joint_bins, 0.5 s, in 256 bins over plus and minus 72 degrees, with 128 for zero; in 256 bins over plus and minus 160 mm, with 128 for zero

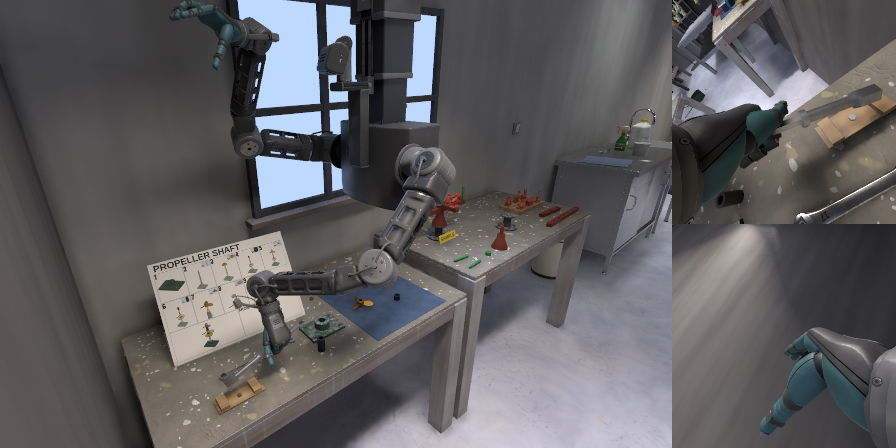R joints 97 12 -34 92 35 -76 37, 567 4 936, 70 42 -57, 56 18 81, 96, tips 15 -12 123, 21 106 124, 4 106 125, -13 107 122. L joints 41 7 -66 66 24 -101 141, 507 66 73, -1 -21 -98, -1 -98 21, 0, tips 54 -100 78, 23 -46 57, 5 -44 53, -12 -43 50. Torso joints 488. Base. Camera 872 896 851, -55 -75 -37, -80 60 -3

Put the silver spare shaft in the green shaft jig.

128 128 128 128 128 128 128 255 128 128 128 128 128 128 128 128 128 128 128 128 128 128 128 128 128 128 128 0 128 128 128 128 128 128 128 128 128 128 128 126 128 28 128 128
